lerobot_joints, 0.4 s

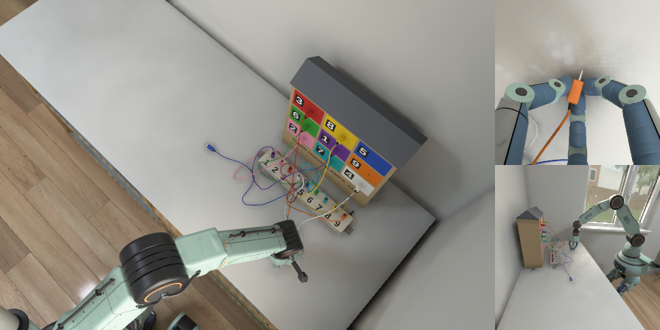R joints 29 29 96 10 40 -163, 461 -263 17, 10 -3 -99, -59 80 -9, 7, tips 0 -13 146, 9 7 144, -9 5 144. Torso joints 166. Base. Camera 191 -310 1284, 32 21 -92, 58 -82 1
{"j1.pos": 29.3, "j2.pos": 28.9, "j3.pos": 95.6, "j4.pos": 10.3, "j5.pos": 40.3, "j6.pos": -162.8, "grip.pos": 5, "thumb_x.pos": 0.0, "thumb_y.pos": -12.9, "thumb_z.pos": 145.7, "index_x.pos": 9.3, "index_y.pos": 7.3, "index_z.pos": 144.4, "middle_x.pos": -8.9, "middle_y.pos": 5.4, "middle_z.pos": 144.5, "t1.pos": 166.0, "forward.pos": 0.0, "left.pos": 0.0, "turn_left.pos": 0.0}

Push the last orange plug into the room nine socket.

{"j1.pos": 29.4, "j2.pos": 29.1, "j3.pos": 95.7, "j4.pos": 10.2, "j5.pos": 40.1, "j6.pos": -162.8, "grip.pos": 0, "thumb_x.pos": 0.0, "thumb_y.pos": -6.6, "thumb_z.pos": 142.6, "index_x.pos": 5.4, "index_y.pos": -0.9, "index_z.pos": 140.9, "middle_x.pos": -7.4, "middle_y.pos": 3.3, "middle_z.pos": 142.9, "t1.pos": 165.9, "forward.pos": 0.2, "left.pos": -0.1, "turn_left.pos": 0.0}
